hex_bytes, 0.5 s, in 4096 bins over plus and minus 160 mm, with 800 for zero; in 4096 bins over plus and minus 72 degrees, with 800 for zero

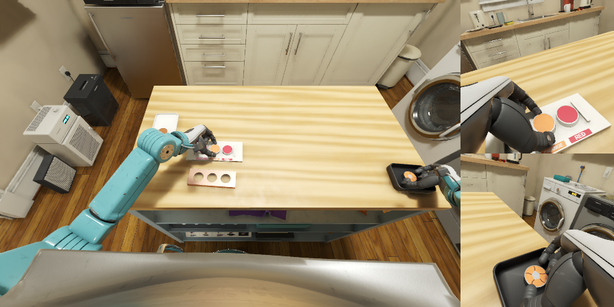R 563 542 257, -25 88 41, 85 0 53, 25, tips 17 19 107, 17 74 108, 6 44 71. L -57 532 358, 52 85 -2, -4 0 -100, 20, tips 16 -23 124, 15 -70 125, 6 -45 64. Camera 555, 0 85 53, 100 0 0

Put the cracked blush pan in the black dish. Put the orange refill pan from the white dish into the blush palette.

AF057170E86580975E5F48006A98E07F39498DB8007FE80F81B7FE7D1800800800B538078657FF8017907FE80080D834
